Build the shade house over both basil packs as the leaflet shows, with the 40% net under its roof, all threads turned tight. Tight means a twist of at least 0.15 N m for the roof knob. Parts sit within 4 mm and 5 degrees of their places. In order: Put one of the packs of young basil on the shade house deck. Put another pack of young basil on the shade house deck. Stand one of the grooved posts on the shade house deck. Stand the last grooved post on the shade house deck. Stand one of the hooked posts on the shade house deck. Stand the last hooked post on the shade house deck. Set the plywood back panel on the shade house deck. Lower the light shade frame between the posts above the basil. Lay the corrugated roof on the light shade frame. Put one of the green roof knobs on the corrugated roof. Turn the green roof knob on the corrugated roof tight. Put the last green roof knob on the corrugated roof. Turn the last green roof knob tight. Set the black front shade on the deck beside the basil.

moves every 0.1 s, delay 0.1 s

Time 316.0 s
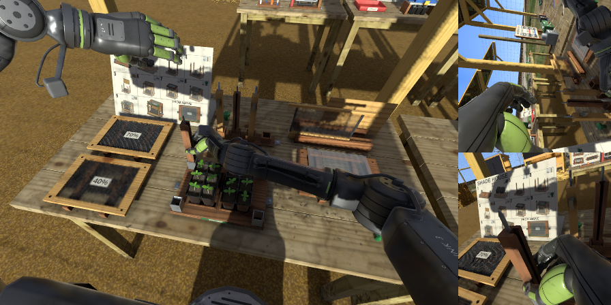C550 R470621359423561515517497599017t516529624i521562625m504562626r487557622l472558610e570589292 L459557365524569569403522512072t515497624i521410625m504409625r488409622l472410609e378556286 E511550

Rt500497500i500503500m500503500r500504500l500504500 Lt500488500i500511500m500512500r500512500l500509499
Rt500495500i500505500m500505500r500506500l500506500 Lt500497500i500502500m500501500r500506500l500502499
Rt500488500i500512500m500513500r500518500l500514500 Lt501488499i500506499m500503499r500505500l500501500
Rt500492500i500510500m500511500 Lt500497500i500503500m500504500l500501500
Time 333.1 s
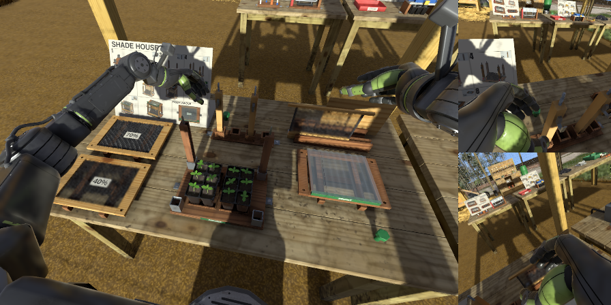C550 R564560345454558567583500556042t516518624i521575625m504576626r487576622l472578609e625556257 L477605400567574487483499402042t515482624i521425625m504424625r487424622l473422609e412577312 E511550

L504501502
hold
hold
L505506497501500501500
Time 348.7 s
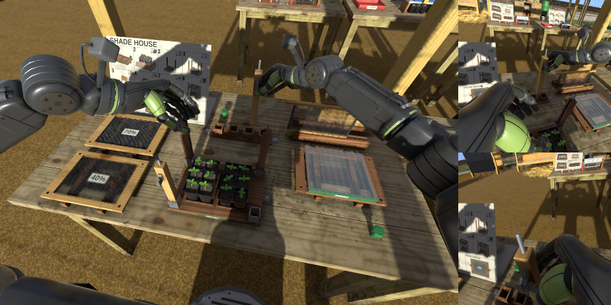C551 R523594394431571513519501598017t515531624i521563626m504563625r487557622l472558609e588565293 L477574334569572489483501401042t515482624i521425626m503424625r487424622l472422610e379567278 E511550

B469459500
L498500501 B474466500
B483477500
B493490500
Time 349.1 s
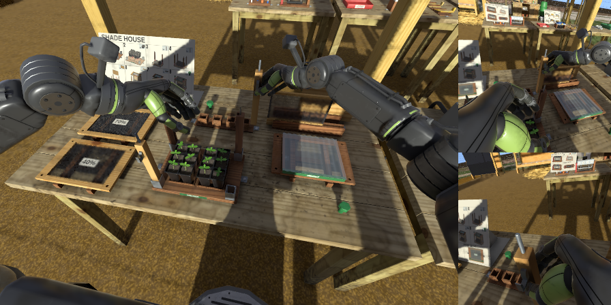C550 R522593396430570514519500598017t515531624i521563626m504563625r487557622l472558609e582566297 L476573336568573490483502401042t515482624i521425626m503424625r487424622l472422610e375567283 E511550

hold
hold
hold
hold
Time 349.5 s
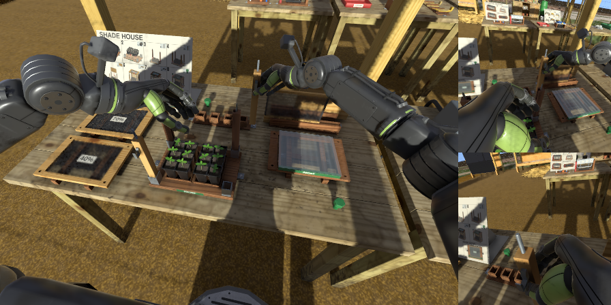C550 R522594395431571513519501598017t515531624i521563626m504563625r487557622l472558609e584566295 L476574336569572489483501401042t515482624i521425626m503424625r487424622l472422610e377567280 E511550

hold
hold
hold
hold
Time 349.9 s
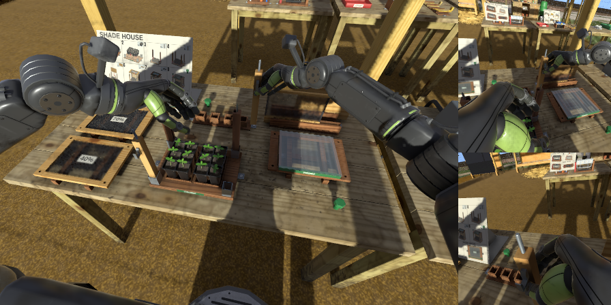C550 R522593395430571513519501598017t515531624i521563626m504563625r487557622l472558609e584566296 L476574335568572489483502401042t515482624i521425626m503424625r487424622l472422610e376567281 E511550

hold
R500499485
R499498469
R498499457
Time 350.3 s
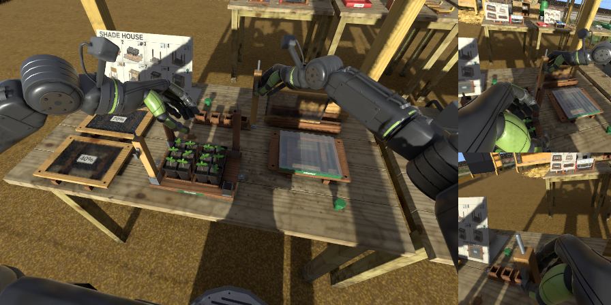C550 R522594393431571513519501598017t515531624i521563626m504563625r487557622l472558609e587566294 L476574335569572489483501401042t515482624i521425626m503424625r487424622l472422610e377567280 E511550

R495500451
R492501449500500501500
R489502449e522506482
R487502450e517506485
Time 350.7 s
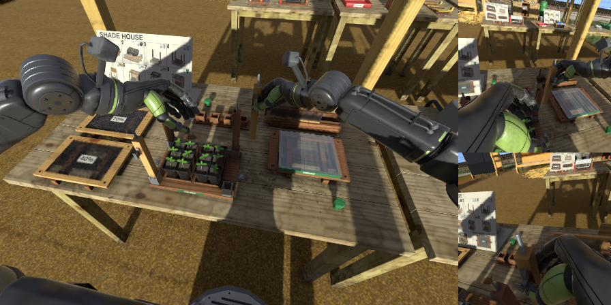C550 R519594374431571514520500598017t515531624i521563626m504563625r487557622l472558609e599568286 L476574335568572489483501401042t515482624i521425626m503424625r487424622l472422610e376567281 E511550

R485503451500500500500e512509487
R481504452e506512491
R477503454e501513495
R474504456500500500500e494514500
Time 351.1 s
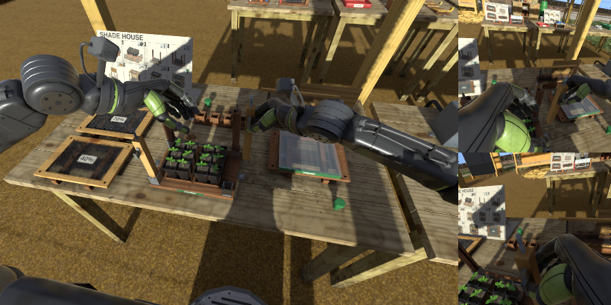C550 R512596353431570515521499598017t515531624i521563626m504563625r487557622l472558609e605572281 L476574336569572489483501401042t515482624i521425626m503424625r487424622l472422610e377567281 E511550

R473503458e490514503
R477504466500500501500e489513504
R483504475500500501500e491511503
R491501486
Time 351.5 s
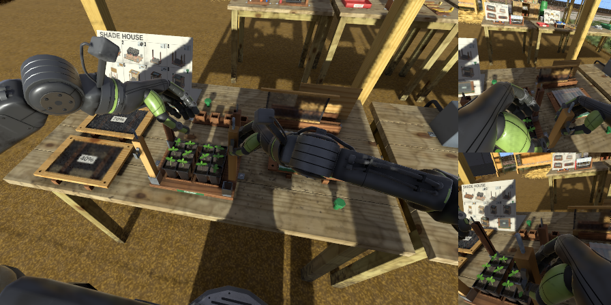C550 R502598337431570516521499598017t515531624i521563626m504563625r487557622l472558609e602578281 L476574336568572489483501401042t515482624i521425626m503424625r487424622l472422610e377567281 E511550

hold
R501499498
hold
R501500499
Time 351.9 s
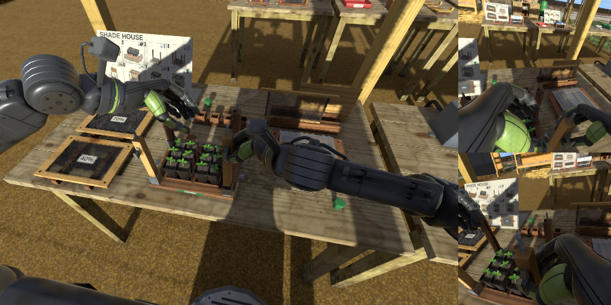C550 R499598333430570516521499598017t515531624i521563626m504563625r487557622l472558609e600580282 L476574336568572489483501401042t515482624i521425626m503424625r487424622l472422610e377567281 E511550

R501505500
R501510501500499499500t502513496i500491496m500494498
R501511500
R500510499
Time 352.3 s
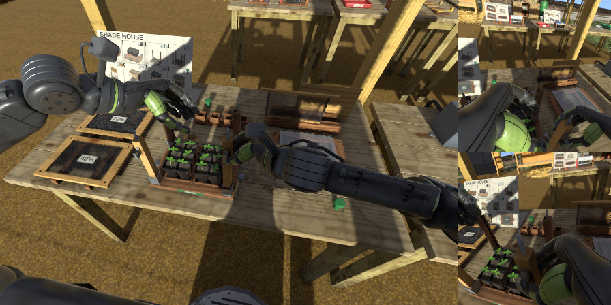C550 R499602334431571515520499598017t515530624i522562625m504563625r487557622l472558609e600581281 L476574336568572489483501401042t515482624i521425626m503424625r487424622l472422610e377567281 E511550

R501511499
R501515498
R500517498
R500518499t498513496i499492498e499507497
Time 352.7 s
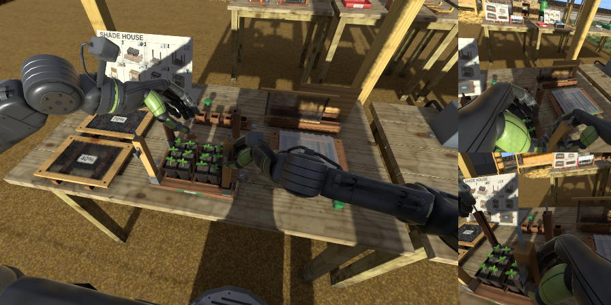C550 R499606334431570515520499598017t517530624i522562624m504563625r487557622l472558609e600584280 L476574336568572489483501401042t515482624i521425626m503424625r487424622l472422610e377567281 E511550

R500516498
R501513498
R501509498
hold
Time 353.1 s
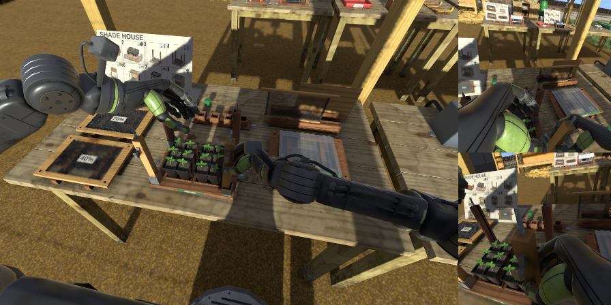C550 R499611334431570515520499598017t516530624i522563625m504563625r487557622l472558609e600586279 L476574336569572489483501401042t515482624i521425626m503424625r487424622l472422610e377567281 E511550

hold
hold
R500497498499500499500
R499494499499500497500
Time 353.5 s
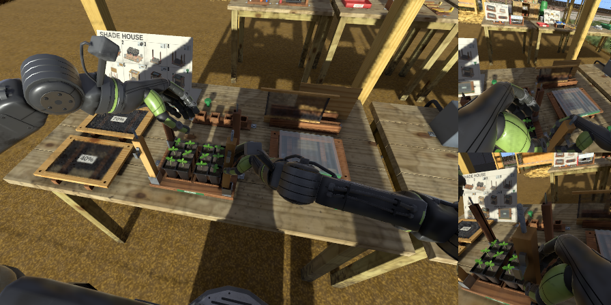C550 R499612334431571515520499598017t515530624i522562625m504563625r487557622l472558609e600587278 L476574336569572489483501401042t515482624i521425626m503424625r487424622l472422610e377567281 E511550

R498492500499500495500
R498494501499500494500
R499496500
R501498499500500498500
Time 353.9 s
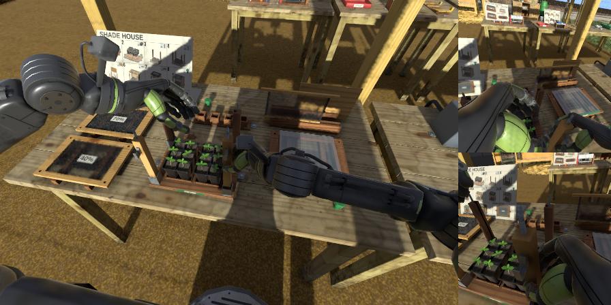C550 R498610334436576514520499598017t514530624i522562625m504563625r487557622l472558609e598584282 L476574336569572489483501401042t515482624i521425626m503424625r487424622l472422610e377567281 E511550

hold
hold
R500500498499500501500
R499502497498501502500
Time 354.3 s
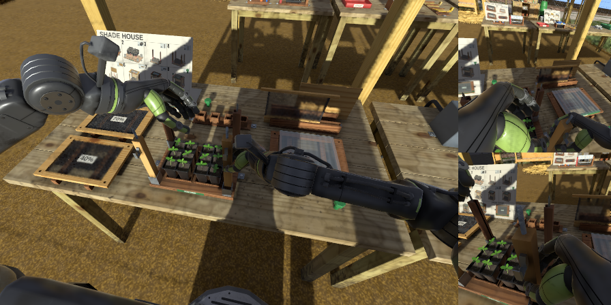C550 R498610334437576514520499598017t514530624i522562625m504563625r487557622l472558609e597583282 L476574336568572489483501401042t515482624i521425626m503424625r487424622l472422610e377567281 E511550

R500503498
R501503498
R501503498
R501503499
